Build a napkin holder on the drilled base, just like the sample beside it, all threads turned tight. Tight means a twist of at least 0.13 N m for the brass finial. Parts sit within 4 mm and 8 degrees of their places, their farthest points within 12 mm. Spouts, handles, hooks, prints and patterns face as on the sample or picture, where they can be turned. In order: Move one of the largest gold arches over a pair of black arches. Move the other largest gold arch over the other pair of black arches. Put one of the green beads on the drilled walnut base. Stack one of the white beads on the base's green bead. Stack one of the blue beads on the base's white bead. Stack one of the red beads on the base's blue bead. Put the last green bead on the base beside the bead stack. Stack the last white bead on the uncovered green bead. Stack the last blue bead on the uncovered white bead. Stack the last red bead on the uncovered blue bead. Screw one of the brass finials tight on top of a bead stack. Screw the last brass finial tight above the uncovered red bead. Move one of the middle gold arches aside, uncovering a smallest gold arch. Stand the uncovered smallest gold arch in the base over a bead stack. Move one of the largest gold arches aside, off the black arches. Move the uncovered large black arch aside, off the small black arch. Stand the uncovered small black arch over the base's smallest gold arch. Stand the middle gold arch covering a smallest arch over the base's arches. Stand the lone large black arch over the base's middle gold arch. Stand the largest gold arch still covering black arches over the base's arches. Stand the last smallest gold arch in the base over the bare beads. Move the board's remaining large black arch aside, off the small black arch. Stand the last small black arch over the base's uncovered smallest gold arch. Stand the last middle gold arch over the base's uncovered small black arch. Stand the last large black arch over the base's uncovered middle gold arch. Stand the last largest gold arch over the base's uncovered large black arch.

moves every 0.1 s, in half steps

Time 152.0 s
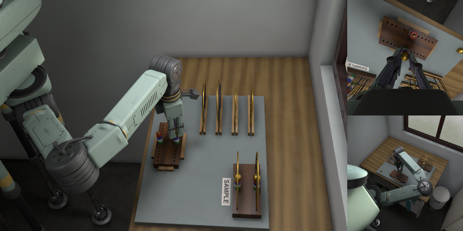C547 R476754469500600500474500597018e423695396

R500500500500558500500
R500500500500558500500
R500500500500558500500
R500500500500558500500
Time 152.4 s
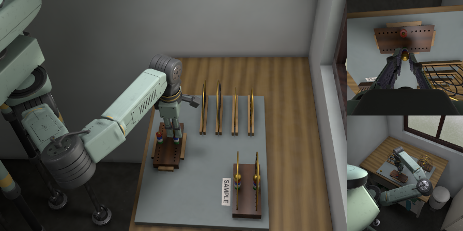C547 R476754469500600500523500597018e422690397

R500500500500560500500e496488501
R500500500500560500500e503516494
R500500500500558500500
R500500500500558500500
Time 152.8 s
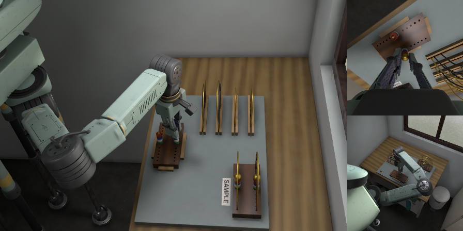C547 R476754469500600500559500581018e422690397

R500500500500558500500e495486503
R500500500500558500500e502508498
R500500500500558500500e505518495
R500500500502558500500
